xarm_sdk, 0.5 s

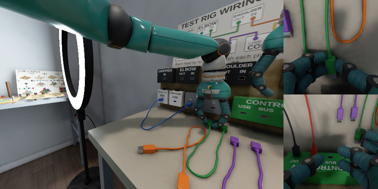R 525 -184 145, 12 -2 -99, 25 97 1, 20, tips 0 -19 145, 12 18 147, -12 18 147. L 572 -66 21, 9 -7 -99, 41 91 -2, 9, tips 0 13 145, 12 -14 146, -12 -12 146. Base. Head 23 9. Camera 182 36 172, 91 39 -16, 39 -92 0
right.set_servo_cartesian([524.9, -184.3, 144.9, 179.2, 6.8, 165.3])
right.set_gripper_position(137)
right.move_thumb(0.0, -19.2, 145.2)
right.move_index(11.5, 18.0, 146.8)
right.move_middle(-11.5, 18.4, 146.6)
left.set_servo_cartesian([572.4, -65.5, 21.3, -178.7, 6.4, 156.1])
left.set_gripper_position(61)
left.move_thumb(0.0, 13.3, 144.7)
left.move_index(11.5, -13.8, 146.1)
left.move_middle(-11.5, -11.9, 146.4)
base.move(0.0, 0.0, 0.0)
head.move(23.0, 9.3)

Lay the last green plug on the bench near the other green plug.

right.set_servo_cartesian([540.2, -143.4, 127.2, 179.5, 6.4, 165.3])
right.move_thumb(0.0, -18.9, 145.3)
right.move_index(11.5, 17.9, 146.9)
right.move_middle(-11.5, 17.7, 146.4)
left.set_servo_cartesian([560.2, -22.8, 95.7, -178.7, 6.5, 156.1])
left.set_gripper_position(0)
left.move_thumb(0.0, -6.8, 134.6)
left.move_index(11.5, 2.2, 139.2)
left.move_middle(-11.5, 6.0, 138.4)
base.move(0.1, 0.0, 0.0)
head.move(22.9, 9.3)
